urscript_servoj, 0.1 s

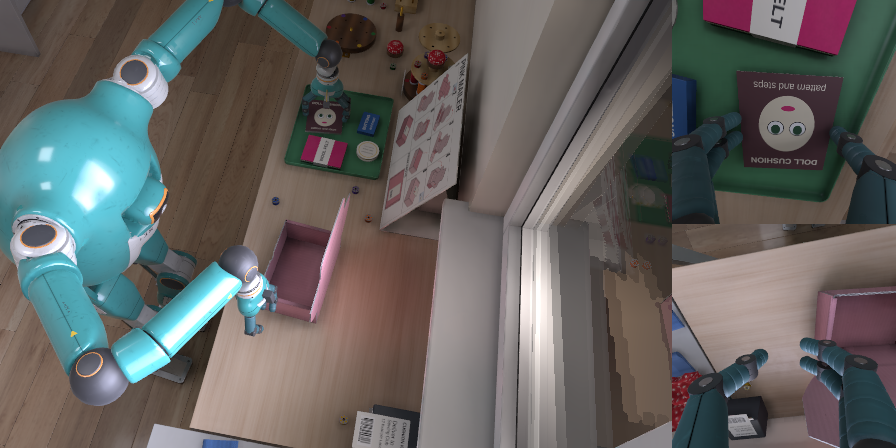R joints 108 71 -76 112 95 -85 -23, 487 -188 977, 13 0 -99, 3 100 1, 34, tips 0 -26 145, 12 25 147, -12 25 146. L joints 108 97 -114 91 107 -61 19, 447 516 843, 0 0 -100, -99 -17 0, 98, tips 0 60 146, 12 -54 147, -12 -55 147. Torso joints 434. Base. Camera 725 -656 2234, -10 50 -86, 97 24 3
servoj([1.8911, 1.2380, -1.3215, 1.9486, 1.6651, -1.4854, -0.3992]) # right
rq_move(185) # right
set_thumb([0.000, -0.026, 0.145]) # right
set_index([0.012, 0.025, 0.147]) # right
set_middle([-0.012, 0.025, 0.146]) # right
servoj([1.8764, 1.6848, -1.9953, 1.5843, 1.8682, -1.0683, 0.3320]) # left
rq_move(58) # left
set_thumb([0.000, 0.060, 0.146]) # left
set_index([0.012, -0.054, 0.147]) # left
set_middle([-0.012, -0.055, 0.147]) # left
set_torso([0.434])
set_base([0.000, 0.000, 0.0000])

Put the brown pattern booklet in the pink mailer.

servoj([1.8913, 1.2370, -1.3215, 1.9479, 1.6651, -1.4857, -0.3991]) # right
set_thumb([0.000, -0.026, 0.146]) # right
set_index([0.012, 0.026, 0.146]) # right
set_middle([-0.012, 0.025, 0.147]) # right
servoj([1.8761, 1.6845, -1.9947, 1.5826, 1.8696, -1.0693, 0.3306]) # left
rq_move(95) # left
set_thumb([0.000, 0.054, 0.147]) # left
set_index([0.012, -0.049, 0.147]) # left
set_middle([-0.012, -0.049, 0.147]) # left
set_base([0.000, 0.000, 0.0001])
